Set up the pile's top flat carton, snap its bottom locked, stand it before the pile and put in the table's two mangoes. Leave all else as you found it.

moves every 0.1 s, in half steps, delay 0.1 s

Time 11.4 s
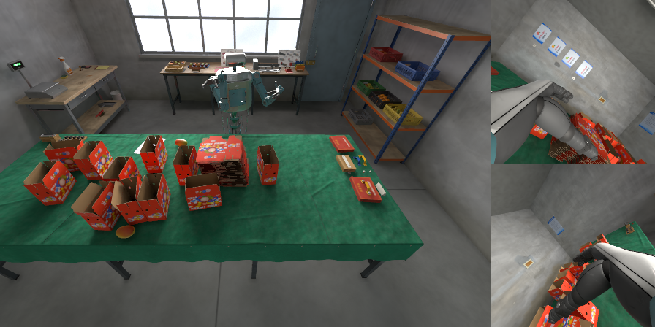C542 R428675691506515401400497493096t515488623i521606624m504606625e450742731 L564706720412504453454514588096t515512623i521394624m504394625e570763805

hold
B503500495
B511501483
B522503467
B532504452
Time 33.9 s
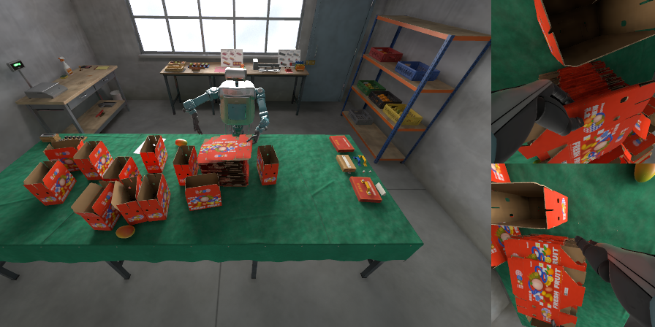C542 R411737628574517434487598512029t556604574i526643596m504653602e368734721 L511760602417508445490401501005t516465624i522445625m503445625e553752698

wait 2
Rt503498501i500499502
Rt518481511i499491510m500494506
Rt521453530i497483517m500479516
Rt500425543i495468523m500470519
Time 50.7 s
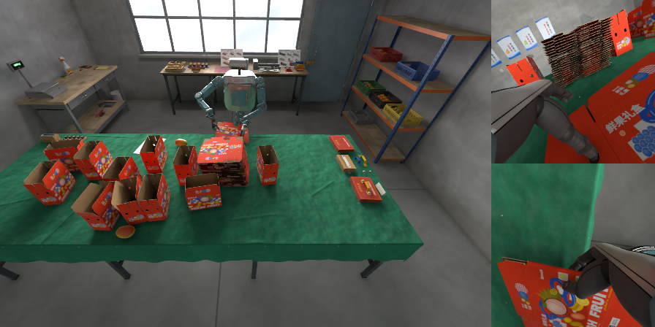C542 R431813730573531439468594510005t516535624i521555625m504555625e373760819 L494817703468590470495530595096t515512623i521395624m504394626e554776797

R499500450 L500498448497500501500
R498500451 L499498452496500500500
R498500461 L499498464
R500498474 L500498477
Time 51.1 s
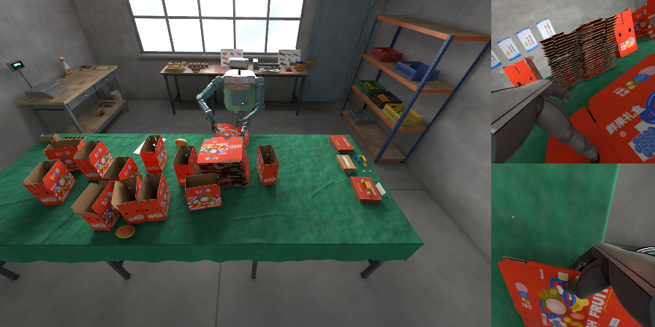C542 R431813720573531439468594511005t516535624i521555625m504555625e378761813 L493817693467589468495532595096t515512623i521395624m504394626e547770792

R501498487
hold
R498500499
hold
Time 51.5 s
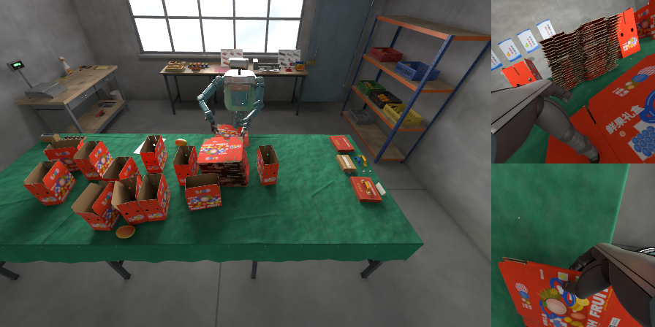C542 R431813716573531439468594510005t516535624i521555625m504555625e381761810 L493816690467589467495533594096t515512623i521395624m504394626e544767790

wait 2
R502496501t501514495i499491496m501496498 L500500500500498500500
R503492499t500505499i500497499m500498499
R503492499501500503500t500499500i500501500m500501500
R503492499501498506500t500498500i500501500 L501502498502500501500
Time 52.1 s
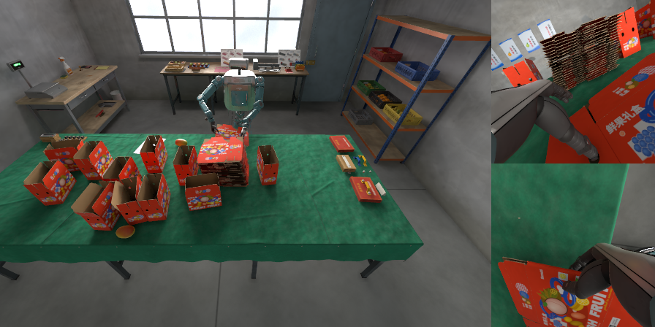C542 R431812716573531439468594511006t515535624i521556625m504556625e380761810 L494816690468589467494533594096t515512623i521395624m504394626e544768790

R503492499500498507500t500498500i500502500m500502500 L501502498502498501500
R504492498499498506500t500498500i500502500m500502500
R503494499500498507500t500495500i500507500m500507500
R504494500500498507500t500489500i500514499m500512500 L500502500
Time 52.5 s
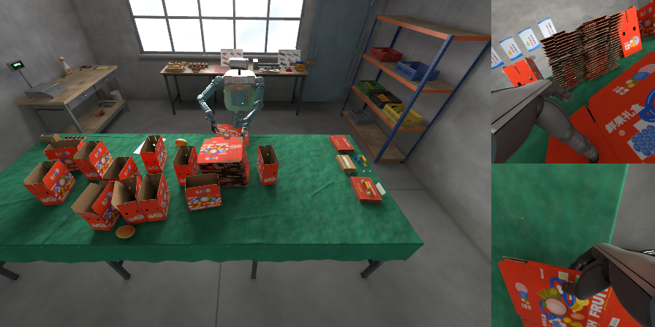C542 R431810716572534440464593510011t515532624i522559626m504558625e381760809 L494816690468589468493532594096t515512623i521395624m504394626e543767790

R504494500500498507500t500485500i499519499m500514500 L497506501501500498500
R503494499500498507500t500483500i499524498m500517500 L497506501500498496500t501500500
R503492499500498507500t500482500i499518499m500517499 L498506499500498496500
R506492499497498508500t500488500i500509500m500516499 L498508499500498496500
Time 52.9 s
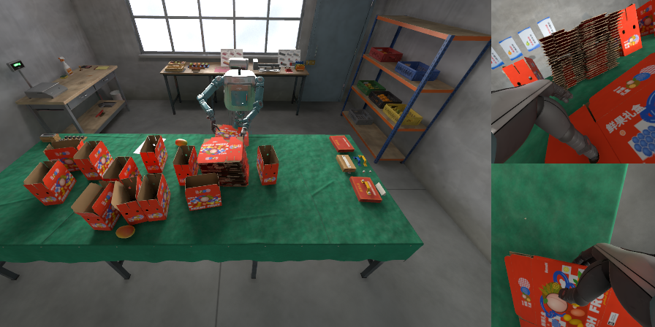C542 R432809716571539441459591510045t515517624i521579625m504575626e381759808 L493817690469589468493532595096t515512623i521395624m504394626e542767790

R506494499499498506500t500494500i500501501m500512499 L498508499
R503494499500498507500t500499500 L497508501500500496500t499500500
R504494500500498507500m500499500 Le496492495
R506494499500498507500i501497501m500496501 L500508500
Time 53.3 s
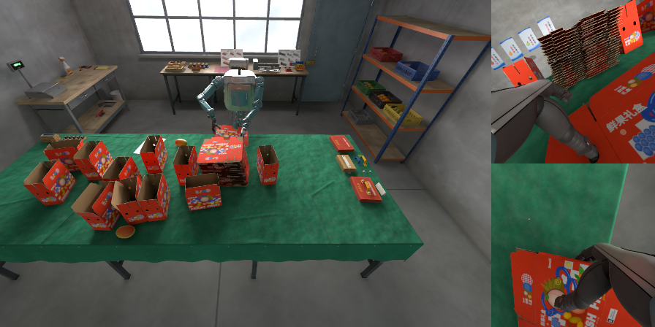C542 R433808716570542442454588509070t515506624i521589625m504592625e381758807 L493818690472590468493531595096t516512623i521395624m504394626e540766790

R507492497500500507500m500495501
R508490498499500506500i500497501 L500506500
R506494499500498504500i500496500m500499500
hold
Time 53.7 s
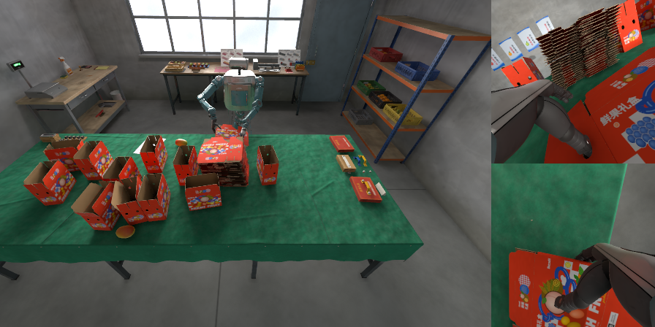C542 R434807716568545442449586508067t515506624i522589626m504588625e382757806 L493819689472591468494531595096t516512623i521395624m504394626e540765789

R501500498500500500500
hold
hold
R502498501i499497500 L507488504
L511470509
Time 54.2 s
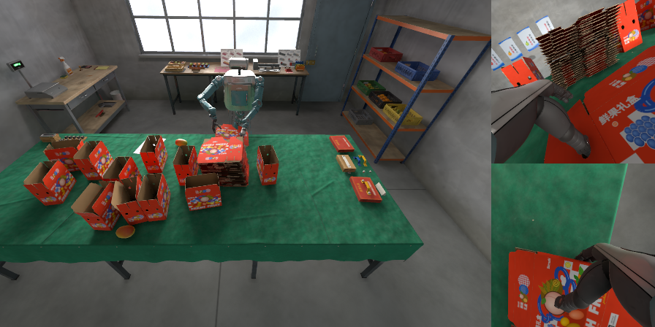C542 R434806716568546442449586508066t515506624i522587625m504587625e382757806 L493819689472591468494531595096t515512623i521395624m504394626e540765789

R502498501 L514454511
R500498500501500503500 L518454516501498498500e554506501
R503500499500498512500i500500501 L535476534510498495500e567508506
R506502501500494523500 L553500555519498493500e575514516
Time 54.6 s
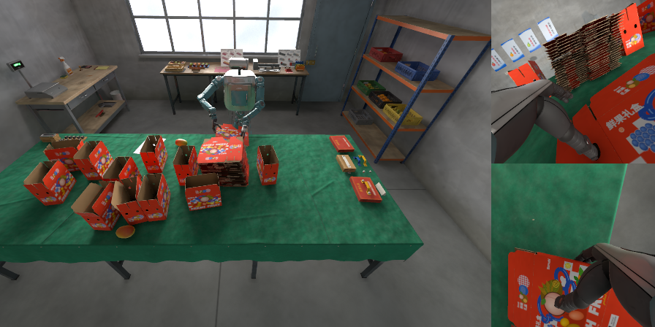C542 R434806716567546442448585508065t515506624i521585625m504587625e382757805 L496811692473591468493531595096t515512623i521395624m504394626e549767790

R509500501499492528500 L563514565522498490500e573514522
R508502503498492529500i500500499 L562518567525498490500
R504504500498494529500 L559528560525500490500
R506504501500494531500i500501499e517488480 L555534551522500490500
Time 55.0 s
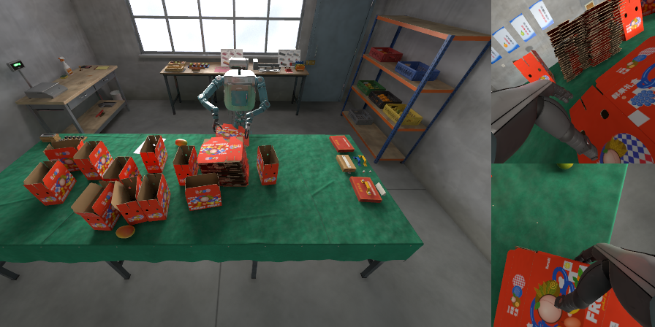C542 R435807716561557445433574504065t515506624i521586626m504587625e385756802 L508813705480596481493518598096t515512623i521395624m504394626e564770794

R506504501500494531500 L551540544520498491500
R506504501498494529500 L542542538516498493500
R505506503499494528500 L523542524509500496500
R505504503500494526500i501500501 L509538508504500498500
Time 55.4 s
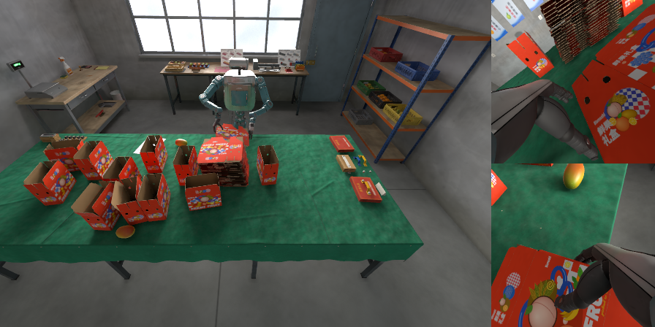C542 R436808717549569447419558500066t515506624i521587625m504587625e389754798 L519821715485599495493504600096t515512623i521395624m504394626e572772798

R504504500498496518500 L499526502
hold
hold
hold
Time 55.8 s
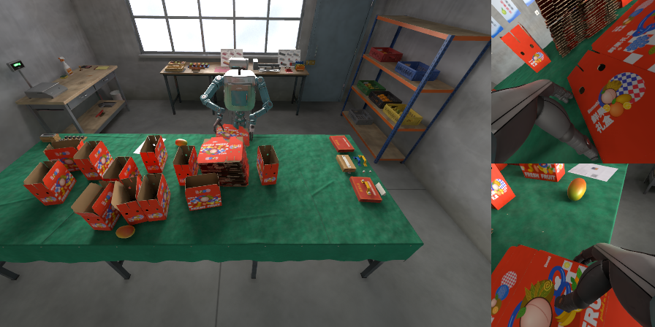C542 R437809717542574448412547497066t515506624i522588626m504587625e392754796 L520826716486599497493502600096t515512623i521395624m504394626e572773799

hold
hold
Ri499499499 L501498498
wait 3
R507496500501500503500 L499500497503500499500
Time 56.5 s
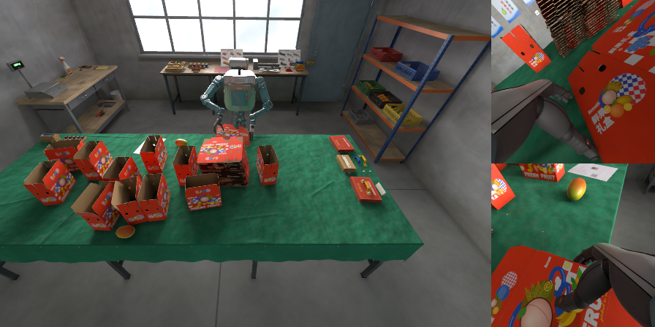C542 R437809717542574448412547497066t515506624i521587625m504587625e392754796 L520826716486599496493503600096t515512623i521395624m504394626e572773799

R516492501501500506500 L498500496504500500500
R522490499500500507500 L498500499502500504500
R524488499501500510500i500499501 L500500500500500507500
R526488500500498512500 L500500500499500509500t503500500
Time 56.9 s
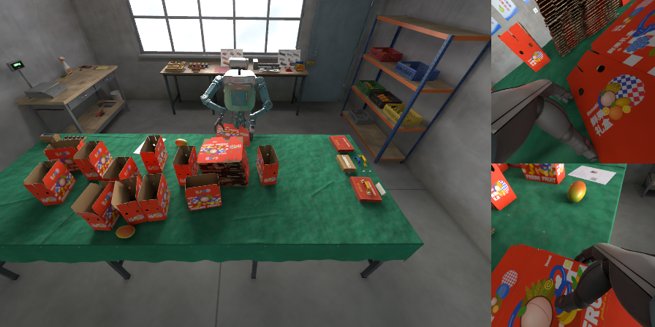C542 R439808717539576448410544498067t515506624i521589625m504587625e394754795 L520826716486599498493501600096t513512623i521394624m504394626e571773798

R528488501500498512500i500496501 L500500500498500511500
R529490502500500507500i500493501 L499500502498500515500t506500500
R536490503500500504500i500492501e524492484 L496500502497500520500
R538492503501498498500i499490501 L496500502497500524500t508500501i502500500
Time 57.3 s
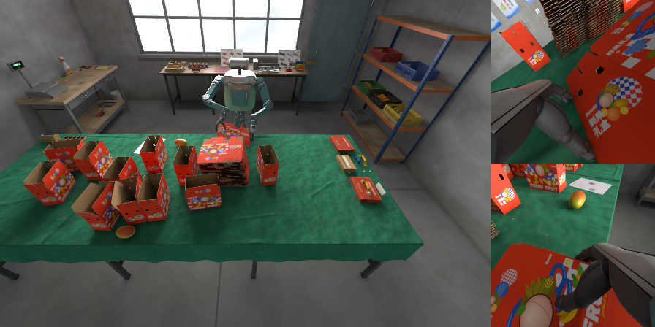C542 R442805717532579448407537498069t515506624i522593625m504587625e399753792 L521826716479598497493501600096t510512622i520394624m504394626e574773800

R537494502501498494500i499489500 L496500502497500524500t510500501
R522496499i499491500 L497500501498500515500t510500501
Ri499494500 L496500500499500506500
L496500500
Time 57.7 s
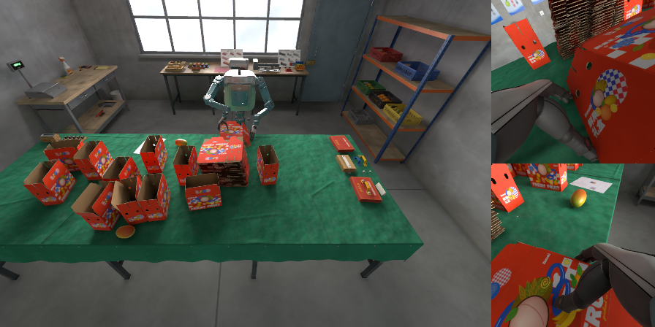C542 R448804717534578448408538498067t515505624i522586625m504587625e402752790 L521826716465594495493502600096t514513623i521396625m504394626e577775803

Ri499496500 Li500498499
R503502502 Lt506498500
Rt500503500
Ri499497500
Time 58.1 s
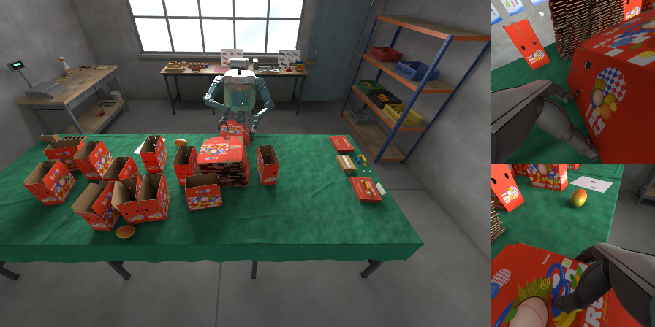C542 R448803717534578448408539498067t515504624i521586625m504587625e402752790 L520826716465593495493503600096t516512623i521398625m504394626e577775803

hold
Rt499504500 Lt503499501
Ri500496500
Lt504500500
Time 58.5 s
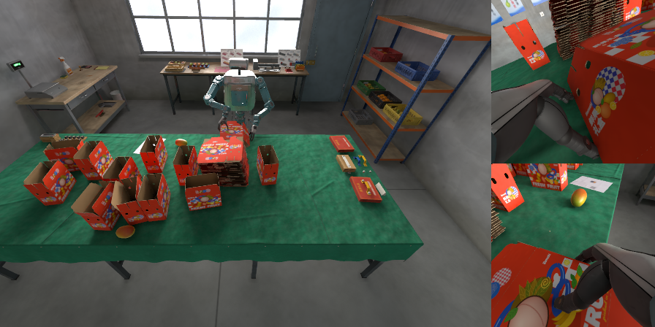C542 R448803717534578448408539498067t515505624i520587625m504587625e402752790 L520826716465593495493503600096t517512623i521399626m504394626e577775803

Lt505500500
R511500502499500497500 L497500501500500507500
R522494502500500493500t499504500i501496500 L500500500497500520500t506500500e514500508
R532490501501500491500t499504501 L502500501497500527500
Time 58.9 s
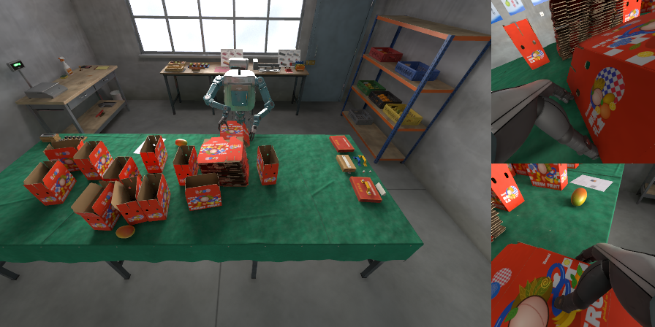C542 R450803717536578448409540498067t515505624i521588625m504588625e402752790 L520826716461592495494503600096t516512623i521399626m504393626e577775803

R537490502501498491500 L503502502496500528500t506499500
R534492502500498488500e514514500 L503502499496500526500
R529494502501500487500t500503500m500499500e511520505 L503500499497500520500
R521498501501500479500t500506500i499495500m500497500 L501500498499500513500t505498500m500501500
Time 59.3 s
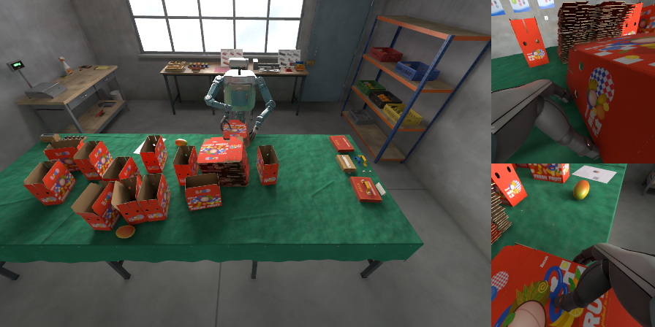C542 R456801717542575448412547497066t515506625i522586625m504589625e405753789 L520826716445583493494505600096t518512623i521399626m504393626e581775806

R512506500501500472500t500511499i499493500m500495499 L500500500500498507500
R500510500502500463500t500511499 Lt504497500
R494516501500500458500t500505499m500496500 L498500499501500503500t503496500
R491520499500500458500t499504500i500496500m500495501 Lt503497500
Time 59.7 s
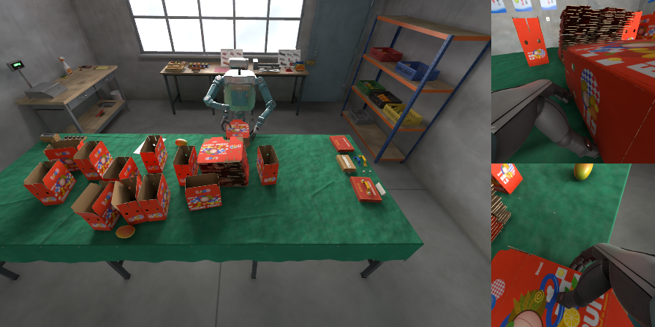C542 R459801717557564449424565498054t516514624i521580625m505586624e402757792 L520826716441580492493505600096t518511623i521399626m504394626e582775807

R491520499502500463500t499502500i500498500 Lt501498500
R490520501501500468500 Lt500498501
R490520501502500471500t500502500i500501500 Lt502498500i500495498
R493518500501500479500i500502500m499499500 Lt500498500i500494498
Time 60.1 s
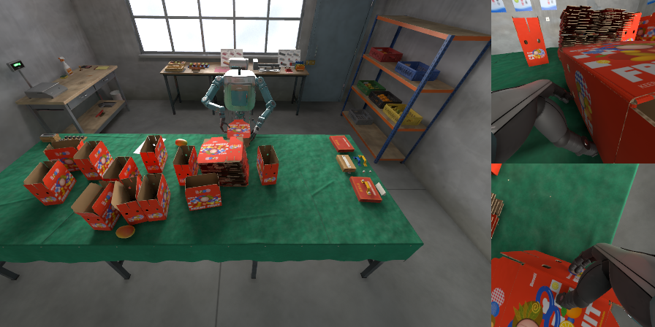C542 R457803717571548449443582498054t515511624i521578625m505582625e395762799 L520826716440580492494505600096t517509623i521398626m504394626e582775807

Rt500503500m499500500 Lt501499500
Lt503500500i501494498
Rt500504500i500501500
Lt502500500i501500500
